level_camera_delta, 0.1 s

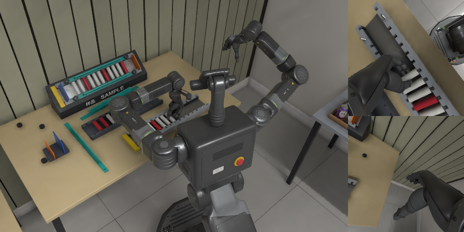R 330 993 1441, 0 100 0, -46 0 89, 96, tips 15 -12 123, 21 106 124, 4 106 125, -13 107 122, -28 104 102. L 22 1225 1198, -48 79 -39, -61 -62 -50, 14, tips 15 -33 124, 23 -63 125, 6 -62 125, -10 -43 56, -22 -42 51. Base. Camera 1260, 2 71 70, 100 -3 0

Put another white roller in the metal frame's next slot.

Rt500500500 L500501500500500500501t500501500i500499500m500499500r500500500l501501500 B500500500
